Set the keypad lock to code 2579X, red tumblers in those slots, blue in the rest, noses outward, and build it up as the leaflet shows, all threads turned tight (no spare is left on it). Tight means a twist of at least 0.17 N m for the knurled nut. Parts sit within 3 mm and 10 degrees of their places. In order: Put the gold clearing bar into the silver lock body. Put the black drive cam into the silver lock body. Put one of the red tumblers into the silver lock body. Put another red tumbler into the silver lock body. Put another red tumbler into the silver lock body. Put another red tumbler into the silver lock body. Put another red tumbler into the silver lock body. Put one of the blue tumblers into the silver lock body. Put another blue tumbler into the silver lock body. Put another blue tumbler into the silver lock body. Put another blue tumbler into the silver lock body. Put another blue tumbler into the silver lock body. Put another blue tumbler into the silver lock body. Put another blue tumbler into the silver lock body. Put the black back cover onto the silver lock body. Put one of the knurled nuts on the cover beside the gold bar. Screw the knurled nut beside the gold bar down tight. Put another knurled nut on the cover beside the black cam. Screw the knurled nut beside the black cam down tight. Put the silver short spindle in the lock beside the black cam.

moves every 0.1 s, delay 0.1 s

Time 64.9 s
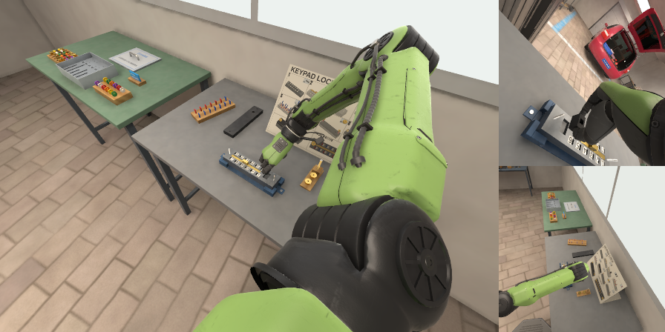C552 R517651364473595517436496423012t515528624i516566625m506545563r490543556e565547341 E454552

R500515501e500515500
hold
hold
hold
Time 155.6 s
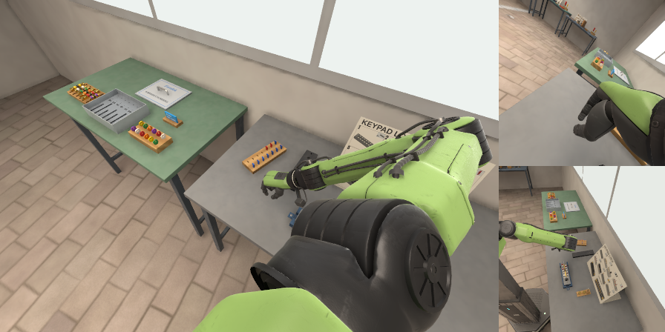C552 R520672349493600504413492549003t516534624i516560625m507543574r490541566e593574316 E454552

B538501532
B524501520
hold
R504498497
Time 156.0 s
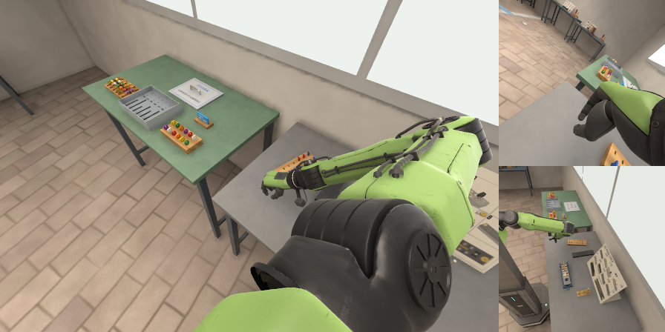C552 R521672348493600504413492550003t516534624i516560625m507543574r490541566e594574315 E454552

hold
hold
hold
hold
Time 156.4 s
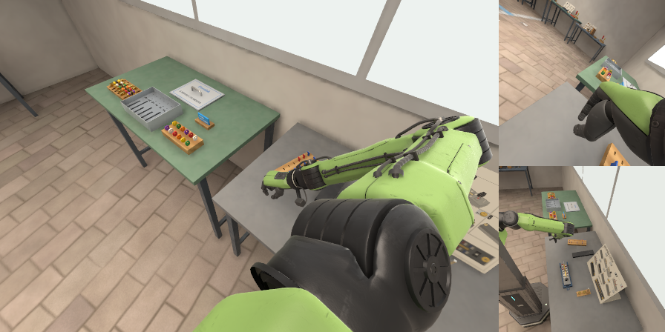C552 R520672349493600504414492549003t516534624i516560625m507543574r490541566e592574318 E454552

R500500500
hold
hold
hold
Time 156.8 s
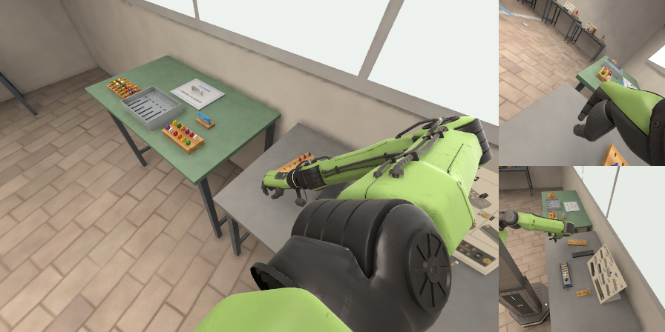C552 R520672349493600504414492550003t516534624i516560625m507543574r490541566e593574317 E454552

R499500502t499499500i500501500
R502500511502503500500
R505499521504507499500
R509498534506512499500
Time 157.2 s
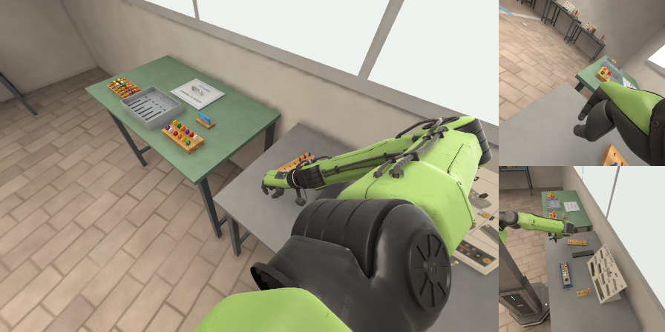C552 R521672351493600505414491551004t515533624i516560625m507543574r490541566e593574316 E454552

R513497543507515499500
R515497546508517499500
R516496546508517499500
R518495543508517500500
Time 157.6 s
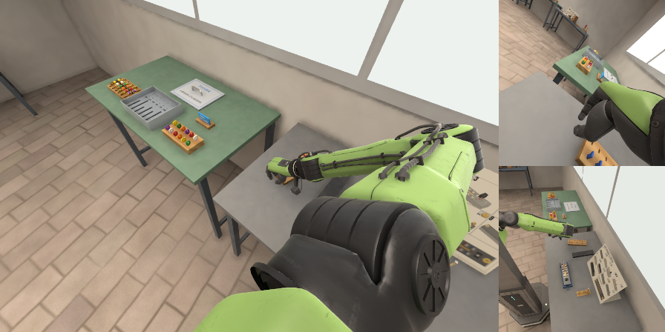C552 R526671368497599516426487566004t515533624i516560625m507543574r490541566e593578315 E454552

R519495541507518500500
R519495538507518500500
R520494537506518501500
R521495534505518501500
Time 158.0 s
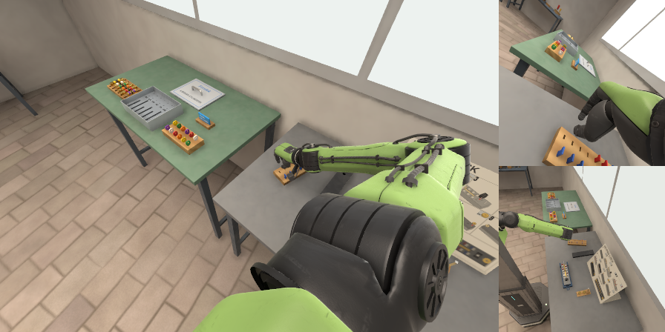C552 R534669386502597526445480581004t515533624i516560625m507543574r490541566e591584314 E454552

R521495532505518501500
R521496530505518502500
R521496528504518502500
R521497525504518502500
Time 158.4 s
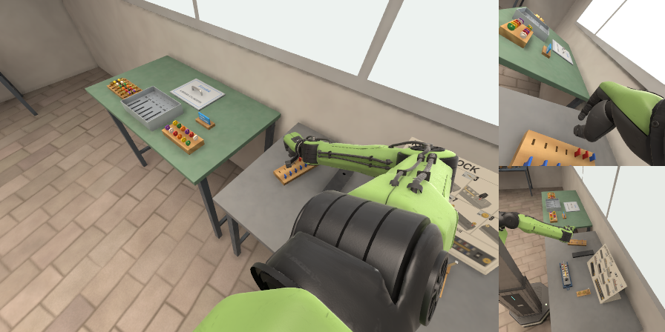C552 R543667399507595531468473591004t515533624i516560625m507543574r490541566e589590314 E454552

R521497523503518502500
R520498521503518503500
R520499518502519503500
R519501516502519504500
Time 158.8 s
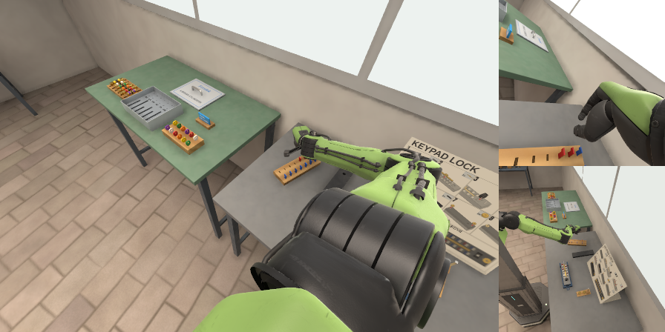C552 R551666408511594532491468594004t515533624i516560625m507543574r490541566e585596314 E454552

R518502513501518504500
R517502511501518504500
R516503508500518504500
R514505506499518504500
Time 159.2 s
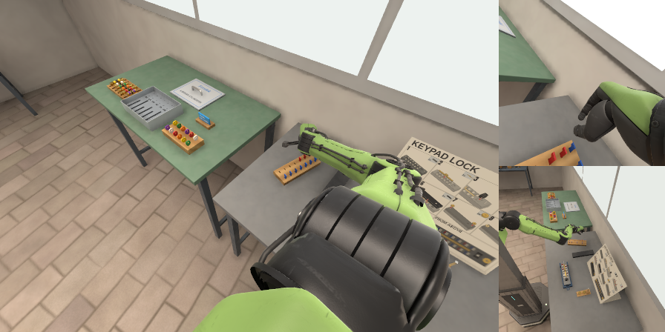C552 R560667414514594530522467592004t515533624i516560625m507543574r490541566e579602315 E454552

R512507504499518504500
R509508501498518505500
R507509499498518505500
R505510497497518505500
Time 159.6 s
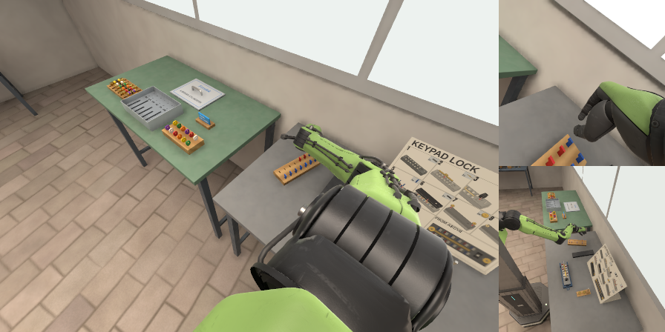C552 R565671416515596524547471583004t515533624i516560625m507543574r490541566e571607317 E454552

R502511496497517505500
R498512494496517505500
R494513492495517506500
R490513491495517506500
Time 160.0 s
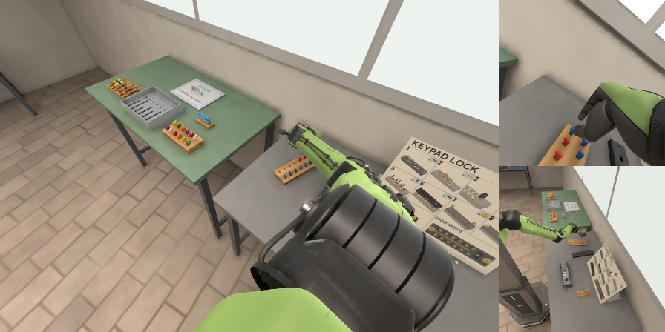C552 R566675415513598517566478572004t515533624i516560625m507543574r490541566e562610321 E454552

R488513489495516506500
R488510490495513504500
R490506492496509503500
R494503496497505502500
